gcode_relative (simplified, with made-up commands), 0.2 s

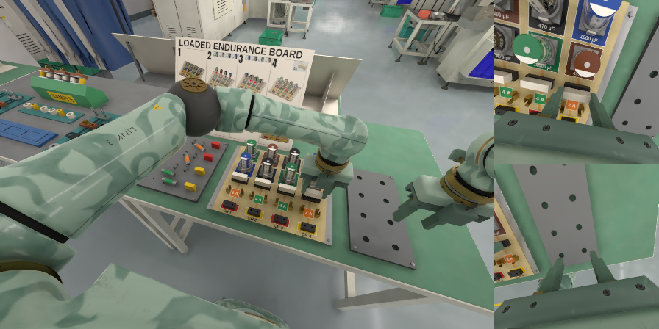R 418 -284 103, 0 0 -100, 0 -100 0, 49. L 467 -79 48, 0 0 -100, 0 -100 0, 47. Base. Head 17 50. Camera 146 23 495, 62 19 -76, 29 -96 0

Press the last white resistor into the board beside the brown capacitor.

T2 G91 G1 X-0.8 Y0.4 Z-7.0 A0.0 B0.0 C0.0 S37.0
